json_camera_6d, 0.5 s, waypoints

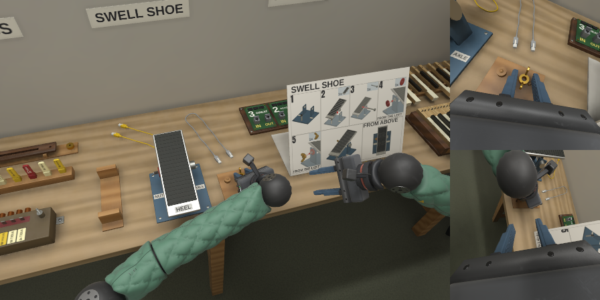R 246 86 868, -68 17 71, -20 -98 4, 43. L 55 78 1052, -37 -14 92, 89 -34 30, 29. Base. Camera 881, 2 -64 -77
{"right": {"position": [0.246, 0.086, 0.868], "rotation": [-0.703, 0.120, -0.701, -0.204, -0.978, 0.037], "gripper": 0.043}, "left": {"position": [0.055, 0.078, 1.052], "rotation": [-0.273, -0.929, -0.250, 0.889, -0.343, 0.303], "gripper": 0.029}, "base": [0.000, 0.000, 0.000]}

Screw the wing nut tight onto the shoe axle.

{"right": {"position": [0.246, 0.086, 0.868], "rotation": [-0.703, 0.121, -0.701, -0.204, -0.978, 0.037], "gripper": 0.043}, "left": {"position": [0.055, 0.078, 1.053], "rotation": [-0.273, -0.929, -0.250, 0.889, -0.343, 0.303], "gripper": 0.000}, "base": [0.000, 0.000, 0.000]}
